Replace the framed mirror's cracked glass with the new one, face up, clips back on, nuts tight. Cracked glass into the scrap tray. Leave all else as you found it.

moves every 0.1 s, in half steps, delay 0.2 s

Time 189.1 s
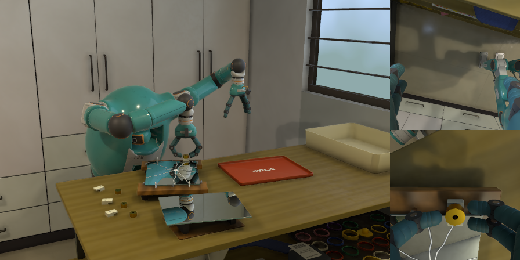C515 R490646682500600500600500502029t500476630i512523631m488522631e431602638 L553620777500600500421500439126t500575645i512426647m488426647e530589843

R500500500500612500500
R500500500500612500500e497488500
R500500500500612500500
R500500500502610499500
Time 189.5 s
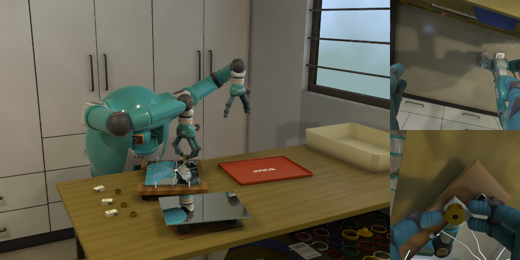C515 R490646682500600500569500428030t500476630i512523631m488522631e430600637 L553620777500600500421500439126t500575645i512426647m488426647e530589843

R500500500502612499500e498486501
R500500500500612500500
R500500500500612500500
R500500500502612499500
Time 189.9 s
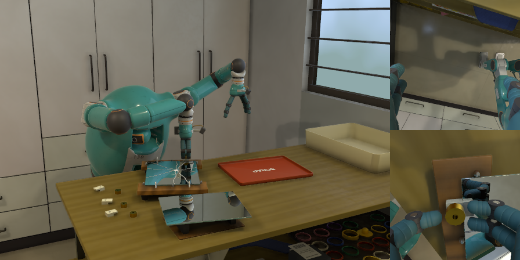C515 R490646682500600500493500400030t500476630i512523631m488522631e430597637 L553620777500600500421500439126t500575645i512426647m488426647e530589843

R500500500502610499500
R500500500500612500500e500482503
R500500500500614500500
R502500499500612500500
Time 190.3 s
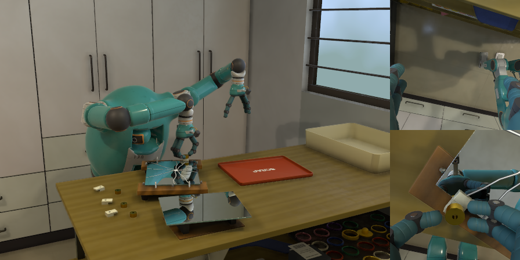C515 R490646682501600500422501437030t500476630i512523631m488522631e429595637 L553620777500600500421500439126t500575645i512426647m488426647e530589843

R500500500502612499500
R500500500502612499500e498480504
R500500500500610500500
R502500499500612500500
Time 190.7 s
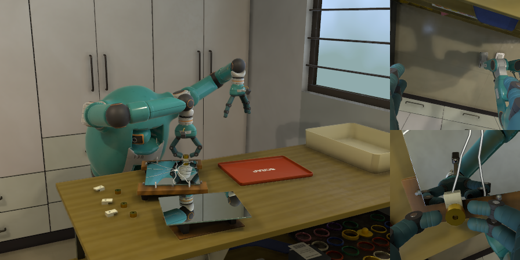C515 R490646682500600500401500516030t500476630i512523631m488522631e429592638 L553620777500600500421500439126t500575645i512426647m488426647e530589843

R500500500502612499500
R500500500502612499500
R500500500500612500500t500506500i500496500m500496500
R500500500500612500500t500507500i500495500m500495500e497476505
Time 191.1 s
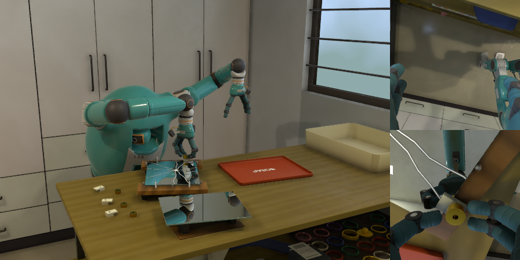C515 R490646682500600500444500583030t500476630i512523631m488522631e429588639 L553620777500600500421500439126t500575645i512426647m488426647e530589843

R500500500502604499500i500495500m500495500
R500498500502566499500t500499500i500495500m500495500
R500500500500524500500t500498499i500498500m500498500
Rt500502497i500497498m500497498
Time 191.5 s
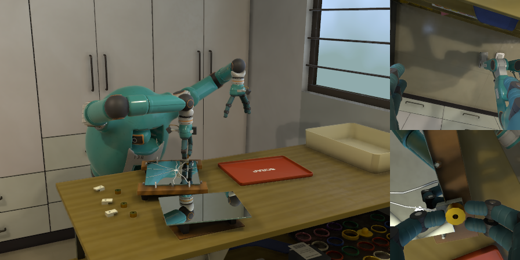C515 R490646682500600500522500598020t500481630i512518631m488518631e428584639 L553620777500600500421500439126t500575645i512426647m488426647e530589843

R500500500500500500500t500511494i500492496m500492496
R500500500500492500500t500517491i500487493m500487493
R500500500500454500500
R500500500500412500500i500487494
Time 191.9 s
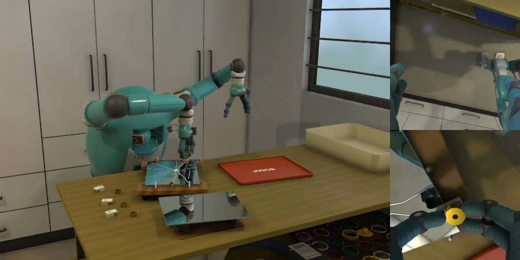C515 R490646682500600500532500595016t500482628i512515630m488515630e428584640 L553620777500600500421500439126t500575645i512426647m488426647e530589843

R498500501498392501500t500513493m500488494
R498500501498388501500t500512493i500488494
R498500501498388501500t500511494i500489495m500489495
R500500500500388500500t500510494i500490495m500490495
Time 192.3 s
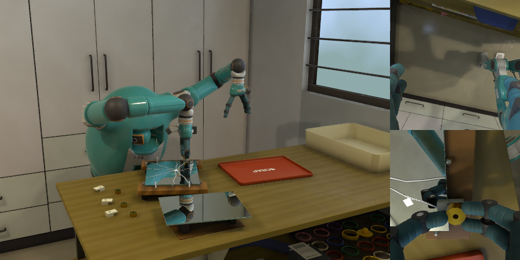C515 R490646682500600500480500598015t500483629i512516630m488515630e428586639 L553620777500600500421500439126t500575645i512426647m488426647e530589843

R500500500500388500500t500510495m500491495e502508499
R499502498498388501500t500509495i500491495
R499502498497388500500m500492496
R499500498500388500500t500508496i500492496
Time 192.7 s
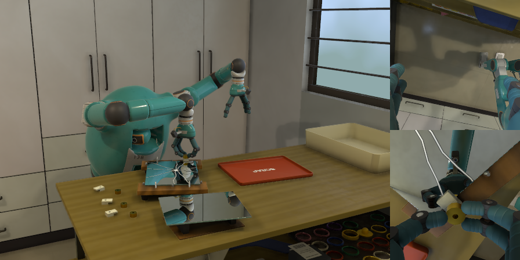C515 R490646682500600500414500551015t500483629i512515631m488515630e429590638 L553620777500600500421500439126t500575645i512426647m488426647e530589843

R499502498500388500500
R499502498500388500500m500493496
R499502498500388500500
R500502500500388500500
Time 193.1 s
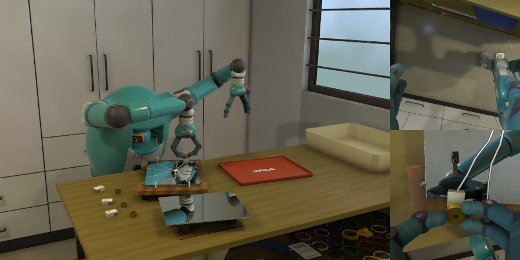C515 R490646682500600500404500471015t500483629i512515631m488515630e429593638 L553620778500600500421500439126t500575645i512426647m488426647e530588843

R500500500499388498500
R502500499499388498500
R502502499500390500500
R502500499500388500500e499506498
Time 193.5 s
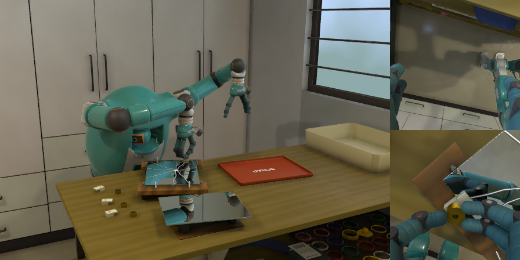C515 R490646682500600500457500410015t500483629i512515631m488515630e430596638 L553620777500600500421500439126t500575645i512426647m488426647e530588843

R502500499500388500500
R500502500500388500500
R501502502500386500500
R501500502498386501500
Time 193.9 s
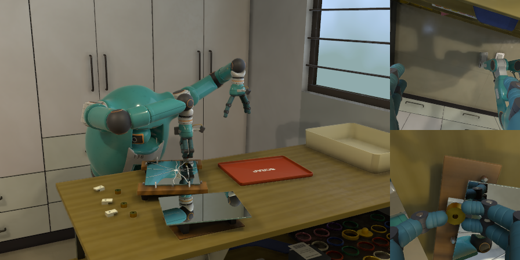C515 R490646682500600500537500407015t500483629i512515631m488515630e430598637 L553620777500600500421500439126t500575645i512426647m488426647e530588843

R501500502498388501500
R501500502501388502500
R501500502501386502500
R501502502500394500500t500506497i500494497m500494497
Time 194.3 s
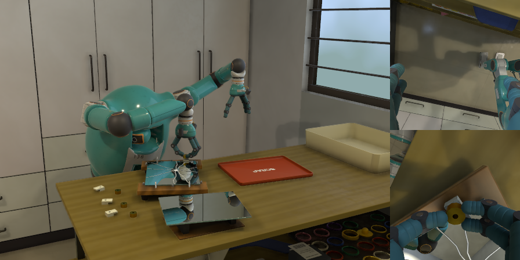C515 R490646682500600499593499464015t500483629i512515631m488515630e431600637 L553620777500600500421500439126t500575645i512426647m488426647e530588843

R500502503500432500500t500502499i500498499m500498499
Rt500499500i500501500m500501500
Rt500498500i500502500m500502500
Rt500497500i500504500m500504500
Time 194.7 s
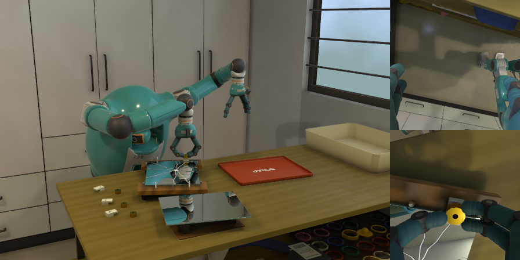C515 R490646681501600500595499532016t500482629i512515630m488515630e431602637 L553620777500600500421500439126t500575645i512426647m488426647e530588843

Rt500496500i500505500m500505500
Rt500495500i500505500m500506500
Rt500497500i500504500
hold
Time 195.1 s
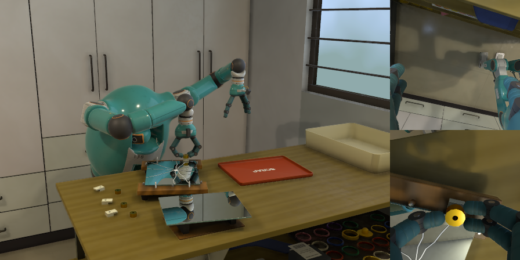C515 R490646682500600500594500534022t500479629i512519631m488518630e431603638 L553620777500600500421500439126t500575645i512426647m488426647e530588843

hold
hold
hold
R500498500500546500500
R500500500500592500500e501488502
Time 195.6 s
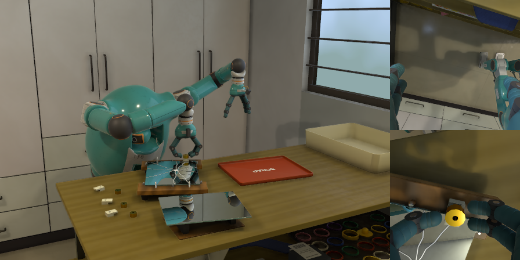C515 R490646682500600500594500534030t500476629i512523631m488522630e431603638 L553620777500600500421500439126t500575645i512426647m488426647e530588843

R502500499500608500500
R502500499500612500500
R500500500500612500500
R500500500500612500500e497486500
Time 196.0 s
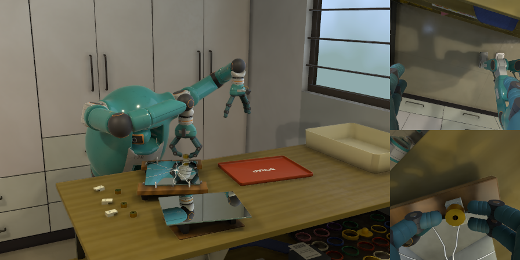C515 R490646682500600500596500471030t500476629i512523631m488523630e431601638 L553620777500600500421500439126t500575645i512426647m488426647e530589843

R500500500500612500500
R500500500502612499500
R500500500502612499500
R500500500500610500500
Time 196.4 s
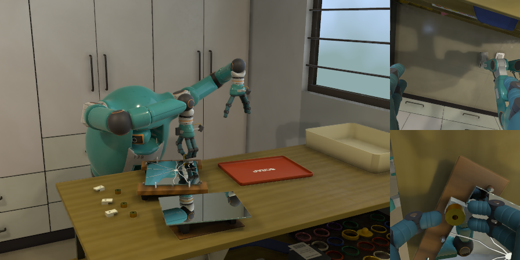C515 R490646682500600500543500410030t500476629i512523631m488523630e431599638 L553620777500600500421500439126t500575645i512426647m488426647e530589843

R500500500500612500500e498486501
R502500499500614500500
R502500499500614500500
R500500500500612500500e498484501
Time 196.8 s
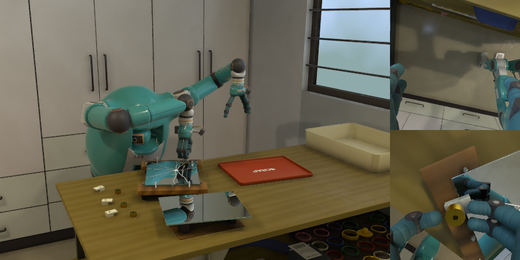C515 R490646682500600500463500407030t500476629i512523631m488523630e430597638 L553620777500600500421500439126t500575645i512426647m488426647e530589843

R500500500500610500500
R500500500500610500500
R500500500502614499500
R500500500502614499500
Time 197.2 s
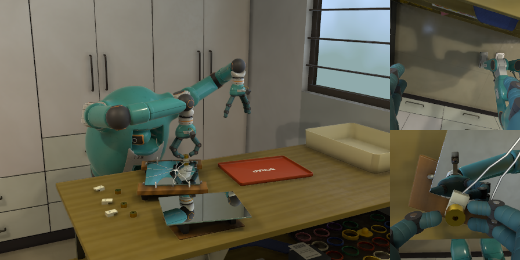C515 R490646682500600500407500464030t500476629i512523631m488523630e429594638 L553620777500600500421500439126t500575645i512426647m488426647e530589843

R500500500500612500500e497480503
R500500500500610500500
R502500499500612500500
R500500497500614500500
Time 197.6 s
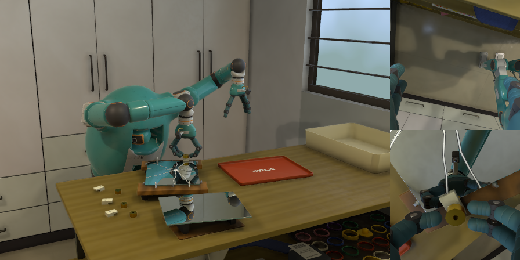C515 R490646682500600500410500545030t500476629i512523631m488523630e429591638 L553620777500600500421500439126t500575645i512426647m488426647e530589843

R500500500500614500500
R500500500502612499500t500506500i500496500m500496500e495478504
R500500500502610499500i500495500m500495500
R500500500502604499500i500495500
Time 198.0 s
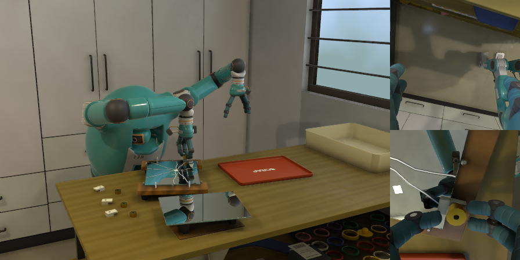C515 R490646682500600500474500596029t500476629i512523631m488522630e429588639 L553620777500600500421500439126t500575645i512426647m488426647e530589843

R500500500500566500500t500503500i500495500m500495500
R500500500500524500500t500497500i500495500m500495500
Rt500500499i500498499m500498499
R500500500t500508495i500493496m500494496
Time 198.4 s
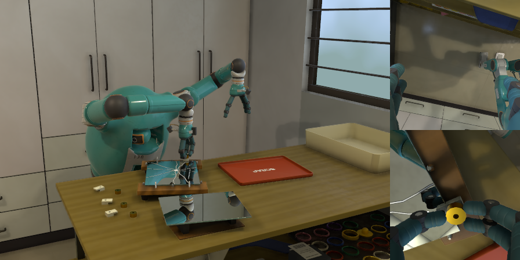C515 R490646682500600500532500595019t500481629i512517631m488517630e428584639 L553620777500600500421500439126t500575645i512426647m488426647e530589843

R500500500500492500500t500511494i500492495m500493496
R500500500500454500500t500506497i500494497m500497498
R500498500500412500500t500507497i500491496m500495498
R500500500498392501500t500508497i500490496m500494498
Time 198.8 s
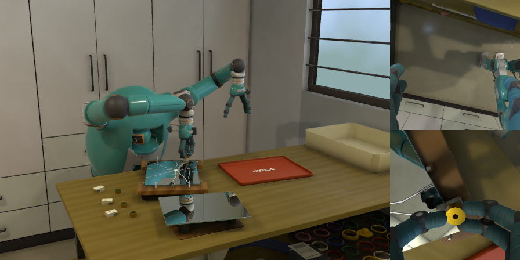C515 R490646682500600500527500596016t500482628i512516630m488514629e428584639 L553620777500600500421500439126t500575645i512426647m488426647e530589843

R499500498498386501500t500509496i500490495m500493497
R499500498498388501500i500489495
R499500498498388501500t500510495i500488494m500492496e502508499
R499500498500388500500
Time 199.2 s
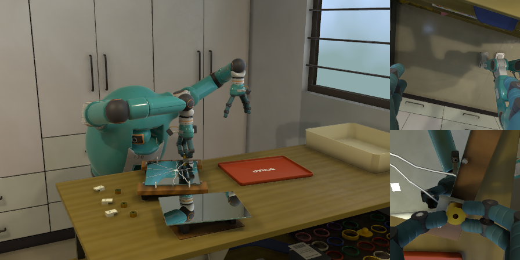C515 R490646682500600500451500587016t500483628i512516631m488514629e429588639 L553620778500600500421500439126t500575645i512426647m488426647e530589843

R499500496499388498500
R499500496499388498500
R499500496497388500500t500509496i500489495m500493497
R500500494498388501500
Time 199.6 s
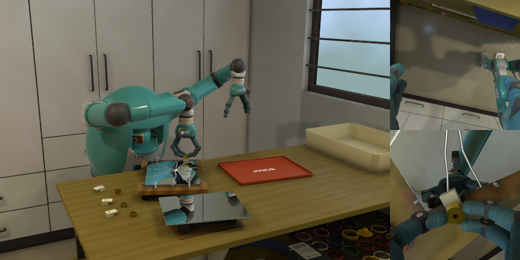C515 R490646682500600500403500522015t500483629i512516631m488514629e429591638 L553620778500600500421500439126t500575645i512426647m488426647e530589843

R502500496500388500500
R502500496500388500500t500508496i500490495m500494497
R502502496499386498500
R502502496499388498500
